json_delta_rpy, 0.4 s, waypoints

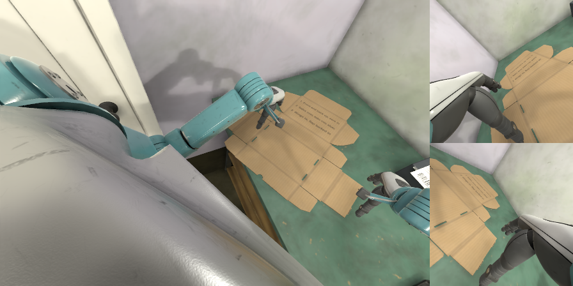R 486 -142 100, 0 0 -100, 100 9 0, 96, tips 15 -13 123, 21 106 124, 4 106 125. L 509 213 131, 12 1 -99, -99 -8 -12, 96, tips 15 12 123, 21 -106 124, 4 -106 125. Base. Head 44 59. Camera 82 48 632, 37 36 -85, 70 -72 0

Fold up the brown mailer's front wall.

{"right": {"position": {"x": -0.1, "y": -0.1, "z": 0.1}, "rotation": {"roll": 0.0, "pitch": -0.1, "yaw": 0.0}, "thumb": {"thumb_x": 0.0, "thumb_y": 0.6, "thumb_z": 0.2}, "middle": {"middle_x": -0.4, "middle_y": -0.2, "middle_z": 0.1}}, "left": {"position": {"x": 0.0, "y": -0.1, "z": 0.0}, "rotation": {"roll": 0.1, "pitch": 0.0, "yaw": 0.0}}, "base": {"forward": 2.3, "left": -5.4, "turn_left": 4.3}}
